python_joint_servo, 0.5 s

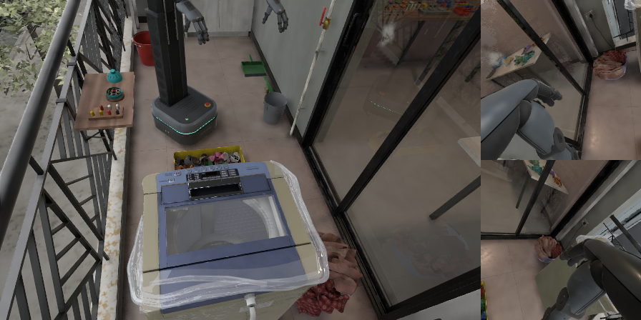R joints -8 36 -1 124 27 -74 19, 499 -346 1139, 0 0 -100, 100 0 0, 96, tips 17 -13 122, 29 106 123, 6 107 125, -18 107 121. L joints 53 49 -79 98 26 -57 81, 620 115 1073, 0 0 -100, -100 0 0, 96, tips 17 13 122, 29 -106 123, 6 -107 125, -18 -107 121. Torso joints 922. Base. Camera 1363 -1220 1770, -33 54 -77, 79 61 9
right.servo_j([-0.132, 0.636, -0.019, 2.162, 0.467, -1.295, 0.328])
right.gripper.move(0.096)
right.move_thumb(0.017, -0.013, 0.122)
right.move_index(0.029, 0.106, 0.123)
right.move_middle(0.006, 0.107, 0.125)
right.move_ring(-0.018, 0.107, 0.121)
left.servo_j([0.918, 0.856, -1.379, 1.703, 0.455, -0.996, 1.412])
left.gripper.move(0.096)
left.move_thumb(0.017, 0.013, 0.122)
left.move_index(0.029, -0.106, 0.123)
left.move_middle(0.006, -0.107, 0.125)
left.move_ring(-0.018, -0.107, 0.121)
torso.move(0.922)
base.move(0.000, 0.000, 0.000)

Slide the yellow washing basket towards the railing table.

right.servo_j([-0.216, 0.534, -0.062, 2.050, 0.272, -1.198, 0.461])
right.gripper.move(0.072)
right.move_thumb(0.017, 0.004, 0.123)
right.move_index(0.028, 0.088, 0.125)
right.move_middle(0.006, 0.091, 0.125)
right.move_ring(-0.017, 0.091, 0.121)
